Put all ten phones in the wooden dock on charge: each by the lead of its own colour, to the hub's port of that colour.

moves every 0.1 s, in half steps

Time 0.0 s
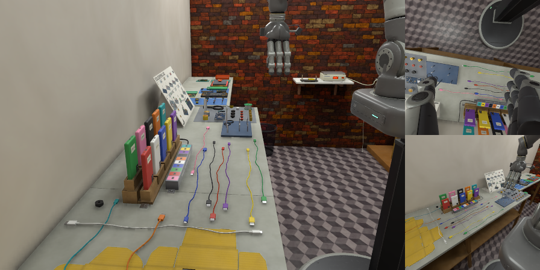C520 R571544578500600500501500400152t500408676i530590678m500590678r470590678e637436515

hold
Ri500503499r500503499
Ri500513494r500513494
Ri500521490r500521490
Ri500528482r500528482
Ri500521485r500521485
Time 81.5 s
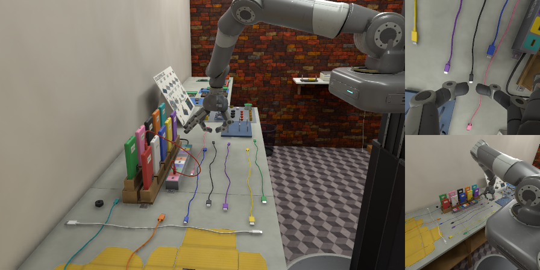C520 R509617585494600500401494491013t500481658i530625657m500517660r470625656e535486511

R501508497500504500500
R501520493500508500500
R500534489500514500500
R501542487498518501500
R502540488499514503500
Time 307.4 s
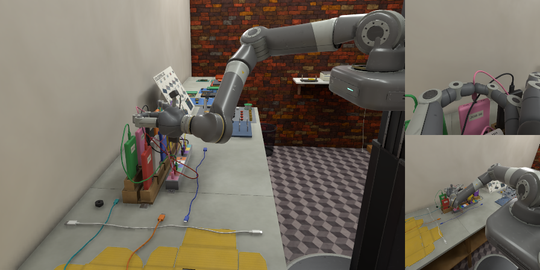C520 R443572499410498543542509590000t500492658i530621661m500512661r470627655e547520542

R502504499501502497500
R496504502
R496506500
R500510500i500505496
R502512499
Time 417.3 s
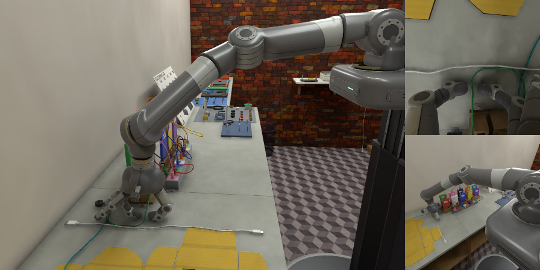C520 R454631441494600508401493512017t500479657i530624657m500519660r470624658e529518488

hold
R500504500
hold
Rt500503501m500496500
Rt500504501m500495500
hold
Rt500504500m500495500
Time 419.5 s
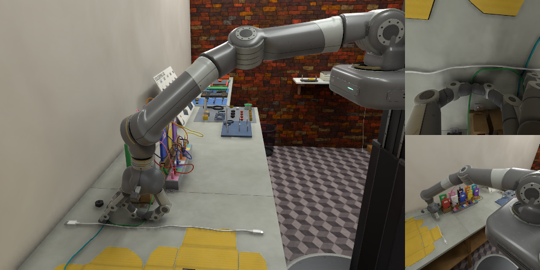C520 R454631441494600508401493512000t500488657i530613667m500506660r470612667e529518488

Ri500492505r500492505
R502502499500500500500i500492505r500492505
R504498498i500492505r500492505
R504492498i500492505r500492505
R504482498i500492504r500492505
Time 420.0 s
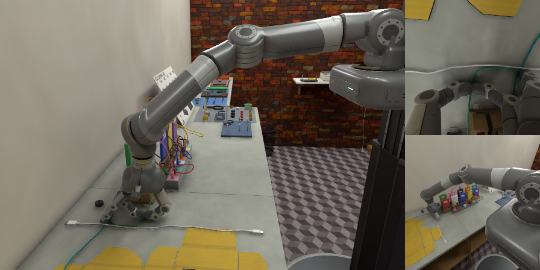C520 R454630441493599508401492512000t500488657i530606671m500506660r470605672e529517489

R502474495i500494503r500493504
R498470486i500496502r500496502
R497472477i500495502
R497472473i500495502r500499500
R497472468r500498500
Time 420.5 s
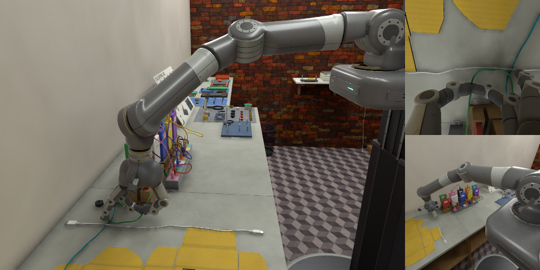C520 R454623436494600508401493512000t500488657i530597675m500506660r470598675e529513487

R498472466i500497501
R498474466r500497501
R498474466
R497474468
R497474468
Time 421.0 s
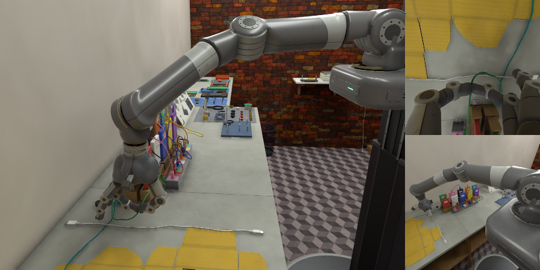C520 R453615427494600508401493512000t500488657i530594676m500506660r470595676e529510480

R498476470
R497482477
R498488486
hold
hold
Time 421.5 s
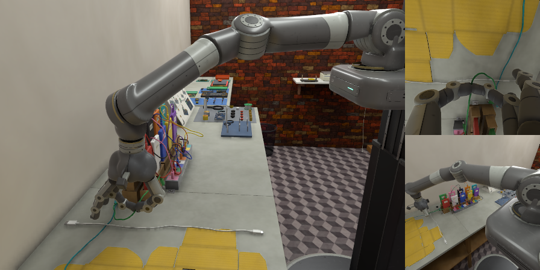C520 R453611422494600508401493512000t500488657i530594676m500506660r470594676e529510475

hold
hold
hold
hold
hold
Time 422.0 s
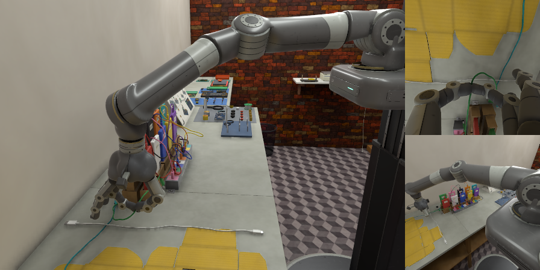C520 R453611422494600508401493512000t500488657i530594676m500506660r470594676e529510475

Rt500515495
Rt500515494
hold
Rt500516492
hold
Rt500516491
Rt500516491m500477483
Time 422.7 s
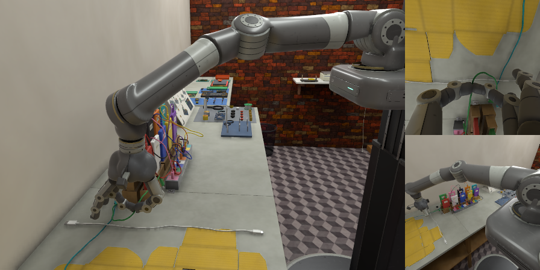C520 R453611422494600508401493512000t500489659i530594676m500507662r470594676e529510475

Rt500517491
hold
hold
hold
R499498498496500500500t500509494i500516492m500484489r500516492
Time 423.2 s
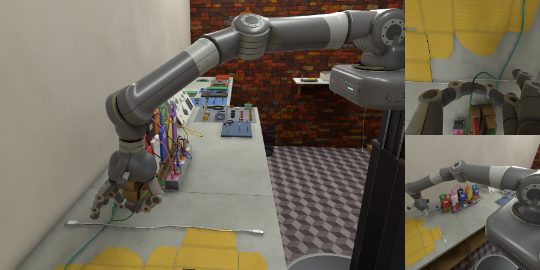C520 R453611422494600507401493512000t500491660i530594676m500508662r470595676e529510475

R500498496490500502500t500507495i500527483m500488493r500527483
R499500494482500503500t500512491i500519489m500480487r500519489
R501500491475500502500t500516488i500502499m500474481r500501499
R500500489468500503500i500492505r500492505
R501500487465500504500
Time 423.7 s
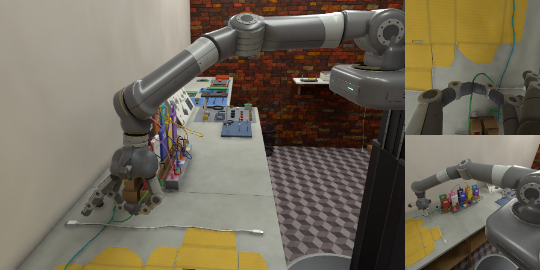C520 R452611419491599486401493513000t500490660i530609668m500508662r470609668e529509487

R501500487463500505500i500492505r500492505
R501500487462500503500i500492505r500492505
R501500487462500503500i500492504r500492505
R500502485460500504500i500491504r500491504
R500502485460502504500i500493503r500494503
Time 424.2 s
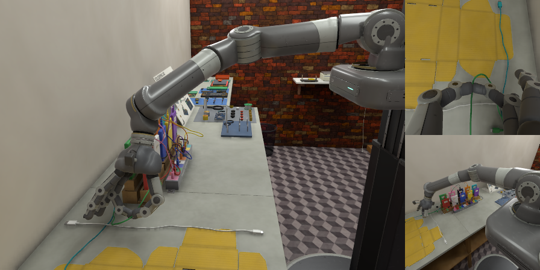C520 R453611414488587452401494515000t500490660i530598674m500508662r470598675e531517506

R500502485463502505500r500495502
R500502480467500505500
R501502478473500503500
R499502472481500502500
R499502468487500501500
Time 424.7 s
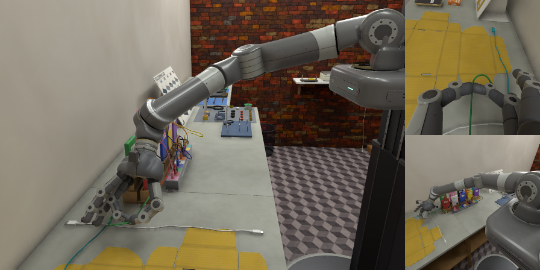C520 R452611407485573433402495517000t500490660i530595676m500508662r470595676e536532514

R501500462
R500500461
R500500459
R500500461
R500500461
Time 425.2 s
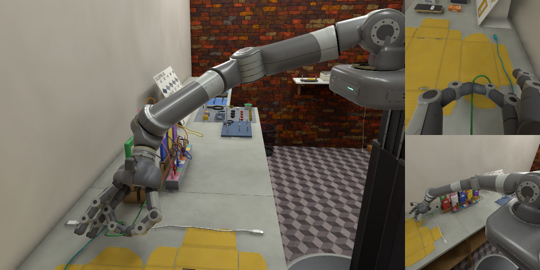C520 R452611396485572432402495517000t500490660i530595676m500508662r470595676e534533507

R499500461
R499500463
R501498467
R499498478
R500500485
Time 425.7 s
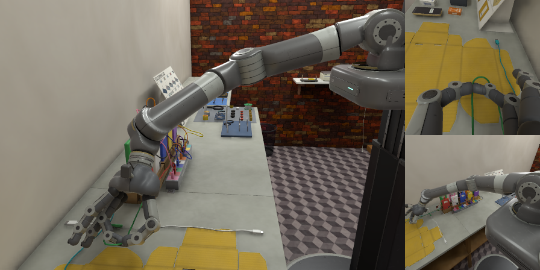C520 R452611388485572432402495517000t500490660i530595676m500508662r470595676e533533499

hold
hold
R500500500
hold
hold
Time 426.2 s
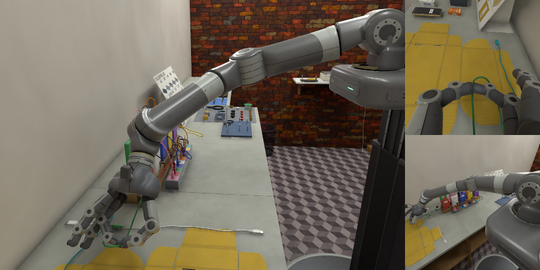C520 R452611388485572432402495517000t500490660i530595676m500508662r470595676e533533498

hold
hold
hold
hold
R500496496
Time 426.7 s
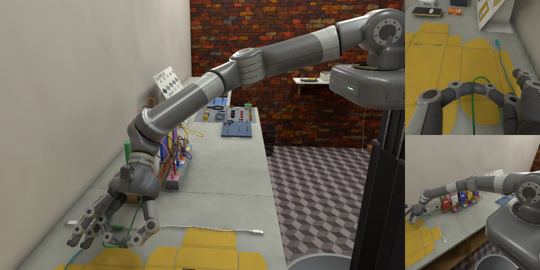C520 R452611388485572432402495517000t500490660i530595676m500508662r470595676e533533498

R499492494
R501488487
R500484480
R500478476
R500476476
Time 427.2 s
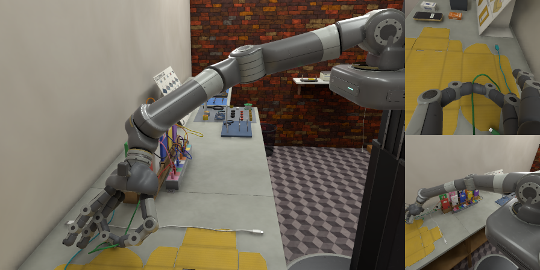C520 R452606383485572432402495517000t500490660i530595676m500508662r470595676e532531496

R499474477
R499472477
R502468480
R504464483
R503460486
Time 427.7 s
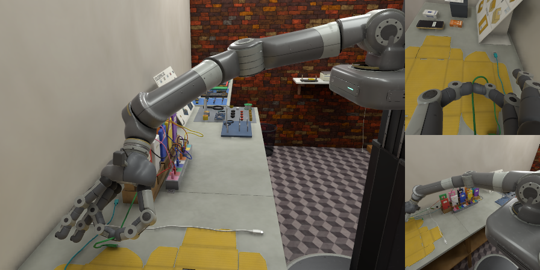C520 R452598378485572432402495517000t500490660i530595676m500508662r470595676e530526493

R504460485
R505462487
R504466489
R501476493
R501486493
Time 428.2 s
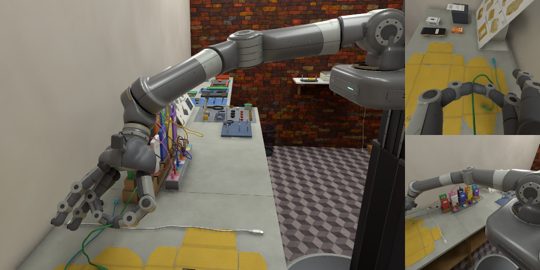C520 R453589375485572432402495517000t500490660i530595676m500508662r470595676e530520493

hold
hold
R500500500
hold
hold
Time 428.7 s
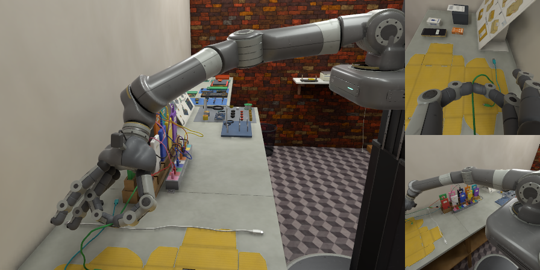C520 R453588375485572432402495517000t500490660i530595676m500508662r470595676e530519493

R502498504503500501500
R505492511504500500500
R510484522508500499500
R514480533514500498500
R517470545519500498500
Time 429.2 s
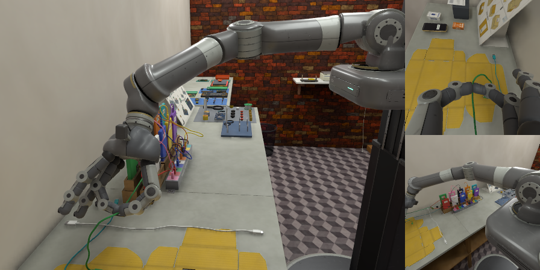C520 R456585381485577438402494517000t500490660i530595676m500508662r470595676e529513496

R521462554521500498500
R524456561524500496500
R526454565528500494500
R527456567528500494500
R529460568526498495500
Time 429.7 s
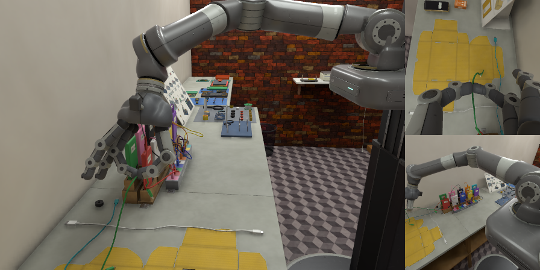C520 R463573398487590458402493516000t500490660i530595676m500508662r470595676e531492503

R530464570526498495500
R530470570526498495500
R528478571526500495500
R530482570524500496500
R530484570524498496500
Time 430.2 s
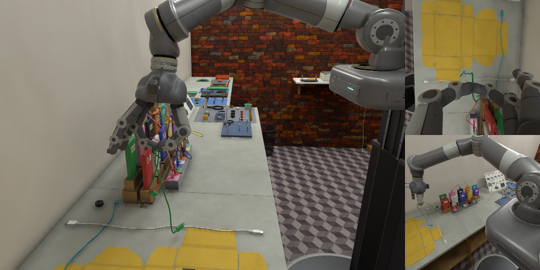C520 R471567418490597479401492514000t500490660i530595676m500508662r470595676e536476508

R531488572524500496500
R530492570523500497500
R530492570522500495500
R529490568522500495500
R526492561520498496500
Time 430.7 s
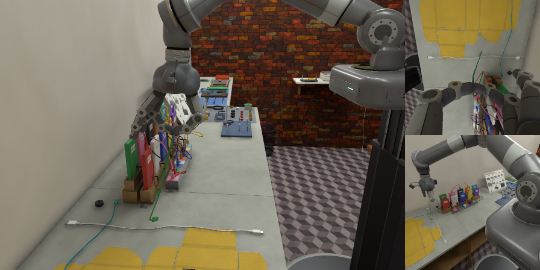C520 R480564437492600499401492513000t500490660i530595676m500508662r470595676e542465512

R523494549516498497500
R517494539512500497500
R511496526510500498500
R506498515
R503500507504500498500
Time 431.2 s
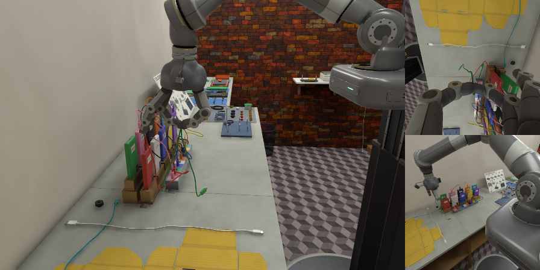C520 R483563445493600507401493512000t500490660i530595676m500508662r470595676e545460513

hold
hold
hold
hold
hold
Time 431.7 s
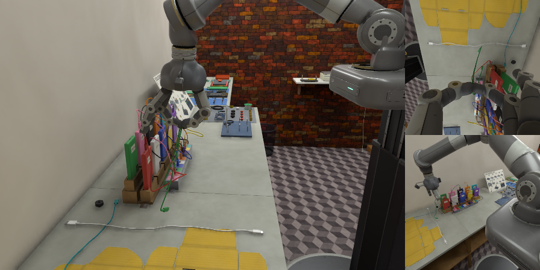C520 R483563446494599508401493512000t500490660i530595676m500508662r470595676e545460513

hold
hold
hold
hold
hold
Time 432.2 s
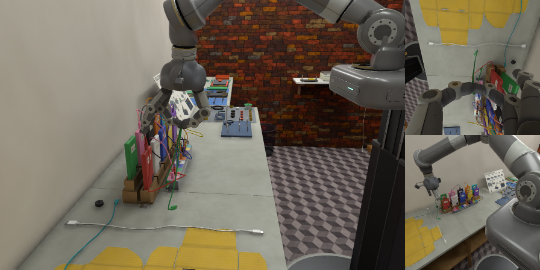C520 R483563446494599508401493512000t500490660i530595676m500508662r470595676e545460513

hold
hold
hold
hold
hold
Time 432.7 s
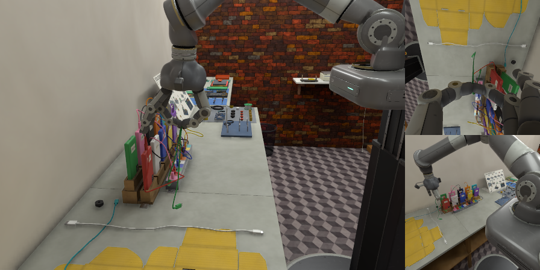C520 R483563446494599508401493512000t500490660i530595676m500508662r470595676e545460513

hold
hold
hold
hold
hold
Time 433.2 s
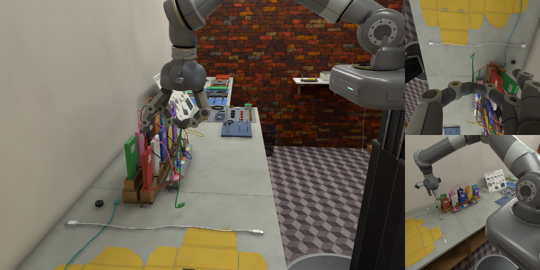C520 R483563446494599508401493512000t500490660i530595676m500508662r470595676e545460513

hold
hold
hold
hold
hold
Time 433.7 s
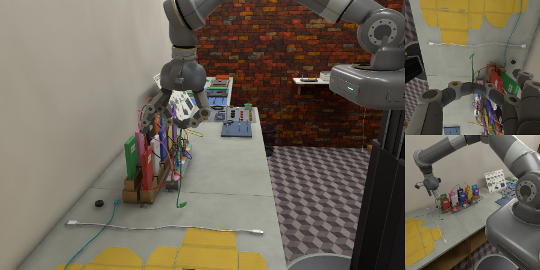C520 R483563446494599508401493512000t500490660i530595676m500508662r470595676e545460513

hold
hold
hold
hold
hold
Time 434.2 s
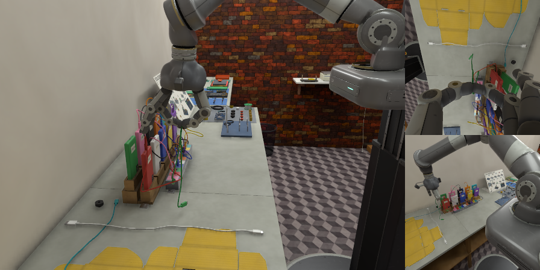C520 R483563446494599508401493512000t500490660i530595676m500508662r470595676e545460513

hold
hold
R500496500
R498492501
R498484501
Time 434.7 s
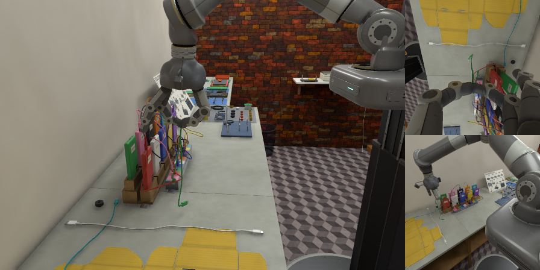C520 R483562446494599508401493512000t500490660i530595676m500508662r470595676e545460513

R496478502
R494470502
R495464504
R495460504500502500500
R495456504500504500500
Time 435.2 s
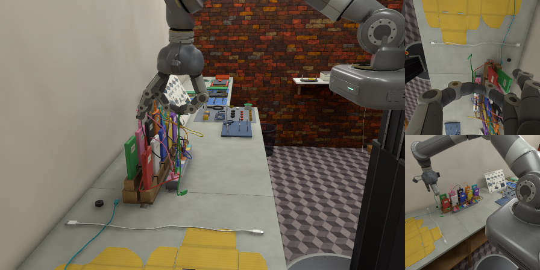C520 R482553447494600508401493513000t500490660i530595676m500508662r470595676e548456513

R501454502500508500500
R506458499500514500500
R511466500500522500500
R519476498500530500500
R527484497498538501500
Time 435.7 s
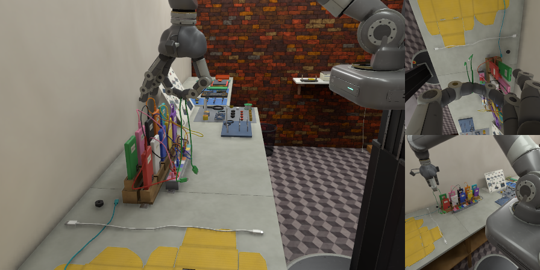C520 R485543446495600508406492533000t500490660i530595676m500508662r470595676e553449511

R533490495499544503500
R537498495499550503500
R544506492498556501500
R547510493498558501500
R548510495498558501500e522476490
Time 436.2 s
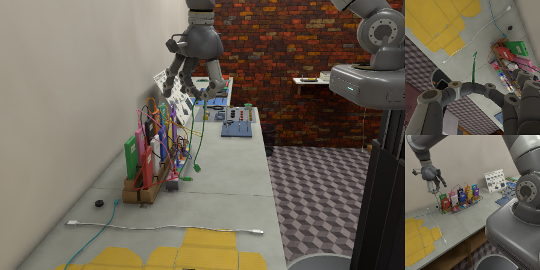C520 R496544445497600509435491575000t500490660i530595676m500508662r470595676e560439505

R547508493498560501500e519482498
R545510494498560501500e516486502
R545512494499556503500e515488504
R546514495499554503500e512490508
R540518498498548501500e508494509
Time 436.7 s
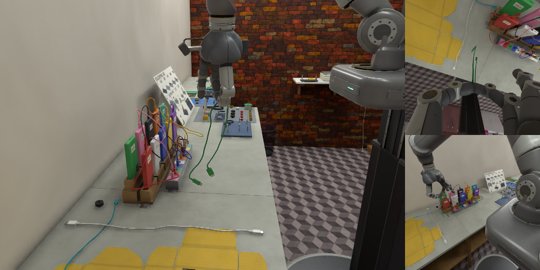C520 R509548443499600508484492598000t500490660i530595676m500508662r470595676e565434506

R535524500498540501500e510494502
R532530504498532501500
R530534504498526501500
R525540509500520500500
R521546513500512500500
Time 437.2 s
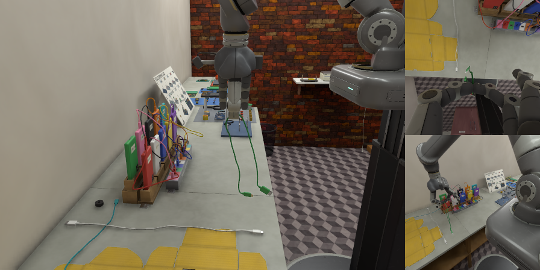C520 R517557445501600507511493599000t500490660i530595676m500508662r470595676e566433505

R516548513
R513546514
R510540513500500500500
R508534509
R508528508
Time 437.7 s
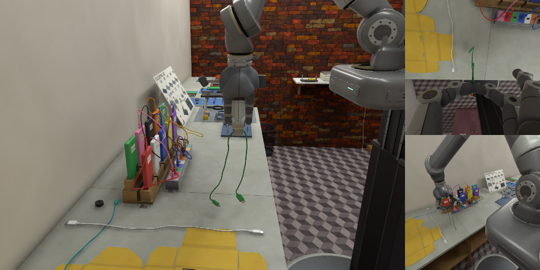C520 R521569448501600507512493599000t500490660i530595676m500508662r470595676e563436506

R507522506
R504514505
R502508504
hold
hold
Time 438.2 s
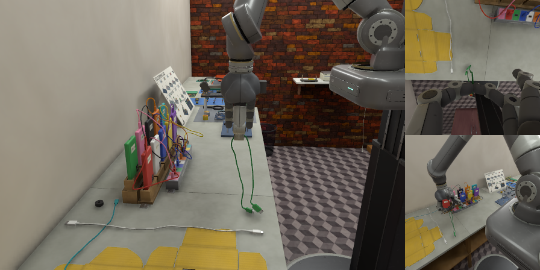C520 R521572449501600507512493599000t500490660i530595676m500508662r470595676e561438506

hold
hold
hold
hold
hold
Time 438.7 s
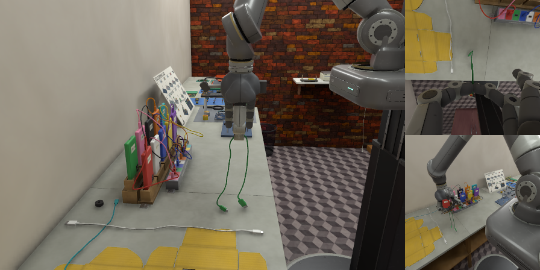C520 R521572449501600507512493599000t500490660i530595676m500508662r470595676e562438506

hold
hold
hold
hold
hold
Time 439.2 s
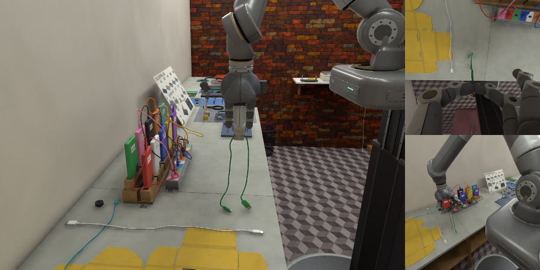C520 R521572449501600507512493599000t500490660i530595676m500508662r470595676e562438506

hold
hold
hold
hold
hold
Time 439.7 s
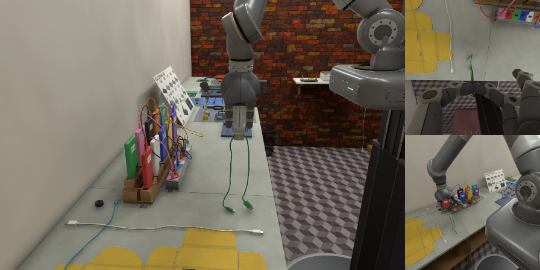C520 R521572449501600507512493599000t500490660i530595676m500508662r470595676e562438506

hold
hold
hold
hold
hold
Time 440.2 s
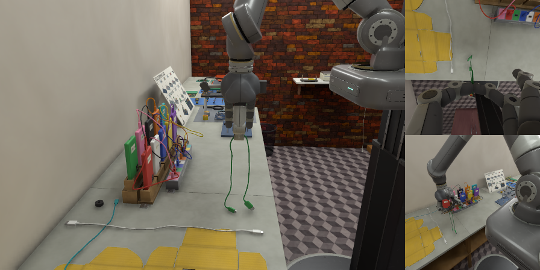C520 R521572449501600507512493599000t500490660i530595676m500508662r470595676e562438506

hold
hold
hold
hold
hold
